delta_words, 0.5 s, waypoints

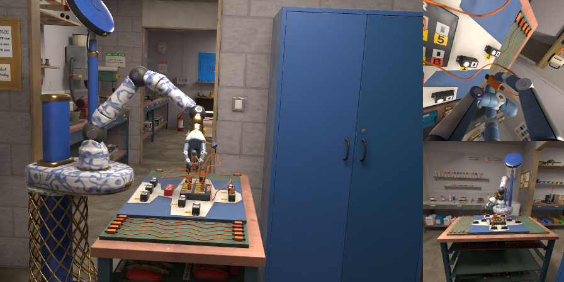R -54 355 1648, 0 77 -64, -8 -64 -76, 22, tips 0 28 102, 13 3 147, -14 1 148. Base. Camera 555, 1 15 99, 100 -4 0

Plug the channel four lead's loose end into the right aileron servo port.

R right 18 down 47 near 112 tipnear 15 tipright 1 close 15t500500499i485496492m515500494 B500500500
